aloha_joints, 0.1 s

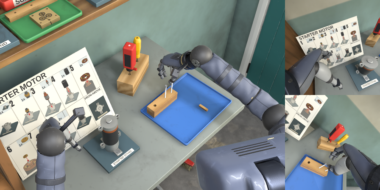R joints 58 37 -41 79 50 -68 12, 698 -255 156, 10 3 -99, 96 24 10, 20, tips 15 30 124, 24 64 125, 6 64 126, -10 40 66, -22 40 59. L joints 41 23 -15 109 31 -97 48, 595 182 208, 9 -38 -92, -97 -24 0, 96, tips 15 12 123, 21 -106 124, 4 -106 125, -13 -107 122, -28 -104 102. Torso joints 736. Base. Camera -82 304 1145, 57 -33 -75, -49 -87 1
[0.711, 0.407, -0.269, 1.910, 0.544, -1.698, 0.840, 1.00, 0.015, 0.012, 0.123, 0.021, -0.106, 0.124, 0.004, -0.106, 0.125, -0.013, -0.107, 0.122, -0.028, -0.104, 0.102, 1.010, 0.646, -0.723, 1.386, 0.870, -1.182, 0.205, 0.20, 0.015, 0.030, 0.124, 0.024, 0.064, 0.125, 0.006, 0.064, 0.126, -0.010, 0.040, 0.066, -0.022, 0.040, 0.059, 0.736, 0.000, 0.000, 0.000]

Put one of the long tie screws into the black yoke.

[0.711, 0.407, -0.269, 1.910, 0.544, -1.698, 0.840, 1.00, 0.015, 0.012, 0.123, 0.021, -0.106, 0.124, 0.004, -0.106, 0.125, -0.013, -0.107, 0.122, -0.028, -0.104, 0.102, 1.003, 0.644, -0.724, 1.388, 0.862, -1.177, 0.213, 0.21, 0.015, 0.029, 0.124, 0.024, 0.064, 0.126, 0.006, 0.065, 0.126, -0.010, 0.040, 0.066, -0.021, 0.039, 0.060, 0.736, 0.000, 0.000, 0.000]
